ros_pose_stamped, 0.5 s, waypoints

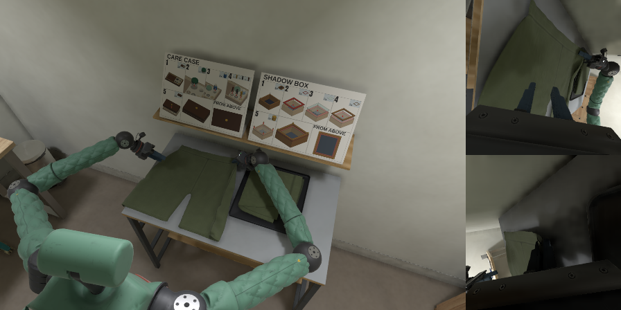R 910 -133 832, 25 70 -67, 3 -70 -72, 3. L 754 222 904, 23 -70 -68, -5 -70 71, 32. Base. Camera -55 -432 2101, 61 20 -77, 31 -95 1
right_pose: {position: {x: 0.9099, y: -0.1331, z: 0.8317}, orientation: {x: -0.913, y: 0.037, z: -0.123, w: 0.386}}
right_gripper: {position: 0.0034}
left_pose: {position: {x: 0.7539, y: 0.2223, z: 0.9041}, orientation: {x: 0.915, y: 0.021, z: 0.114, w: 0.386}}
left_gripper: {position: 0.0315}
base: {forward: 0.0000, left: 0.0000, turn_left: 0.000}

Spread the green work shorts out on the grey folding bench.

right_pose: {position: {x: 0.9100, y: -0.1332, z: 0.8318}, orientation: {x: -0.913, y: 0.038, z: -0.123, w: 0.387}}
right_gripper: {position: 0.0004}
left_pose: {position: {x: 0.6722, y: 0.1847, z: 0.9103}, orientation: {x: 0.924, y: 0.018, z: 0.099, w: 0.370}}
left_gripper: {position: 0.0345}
base: {forward: 0.0001, left: 0.0000, turn_left: 0.000}
